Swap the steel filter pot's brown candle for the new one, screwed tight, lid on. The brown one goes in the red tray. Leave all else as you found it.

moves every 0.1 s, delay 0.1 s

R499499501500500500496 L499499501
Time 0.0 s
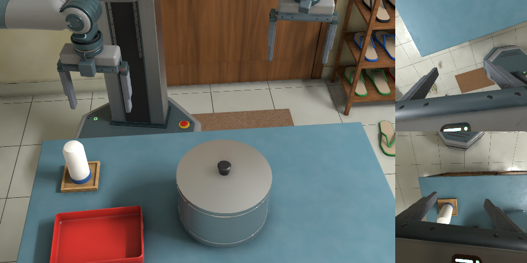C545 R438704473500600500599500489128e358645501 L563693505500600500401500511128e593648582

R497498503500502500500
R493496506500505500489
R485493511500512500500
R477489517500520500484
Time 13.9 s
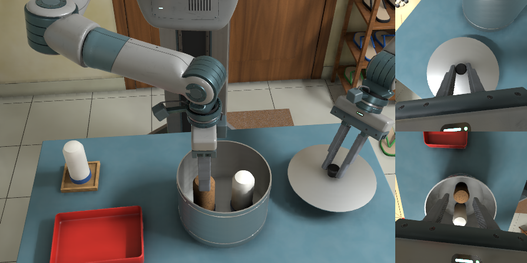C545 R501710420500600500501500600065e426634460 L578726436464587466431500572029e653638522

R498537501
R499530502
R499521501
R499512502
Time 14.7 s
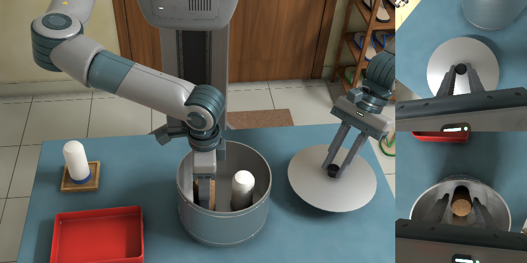C545 R501725420500600500501500600065e426644459 L578726436464587466431500572029e653638522

R499499501500500500460
R499499501500500500460
R499499502500500500460
R499499501500500500490
R499500501500500500490
R499504501500500500490
R499505501500493500500
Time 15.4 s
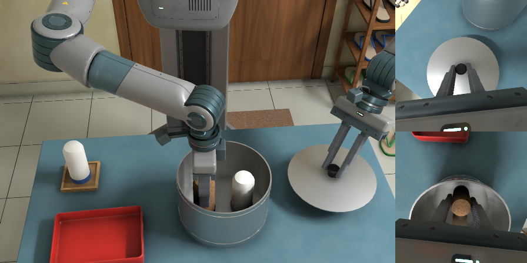C545 R501725420500600500501500600049e426644459 L578726436464587466431500572029e653638522

R499505501500480500500
R499506501500464500500
R499506501500449500500
R499503501500447500500
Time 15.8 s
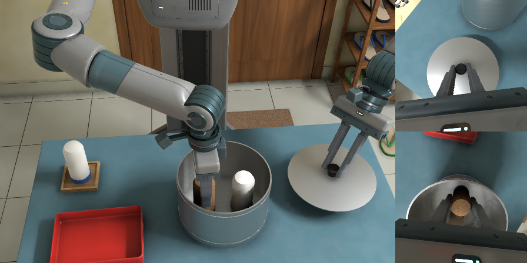C545 R501725420500600500488500599049e426644459 L578726436464587466431500572029e653638521

R499499501500456500500
R499498501500459500500
R499497501500450500500
R499497501500439500500
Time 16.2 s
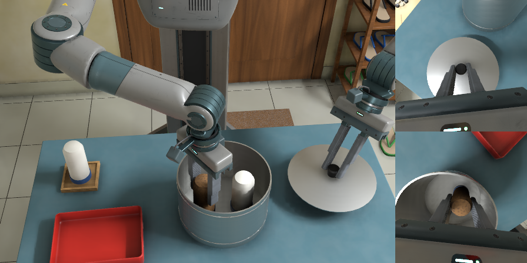C545 R501725420500600500432500574049e426645459 L578726436464587466431500572029e653638521

R499497501500433500500
R500497501500431500500
R500497501500431500500
R500497501500431500500
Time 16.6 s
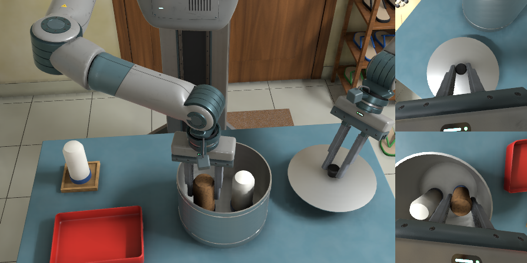C545 R501725420500600500400500506049e426646459 L578726436464587466431500572029e653638522

R500497501500431500500
R500498501500431500500
R500498501500430500500
R500498501500430500500
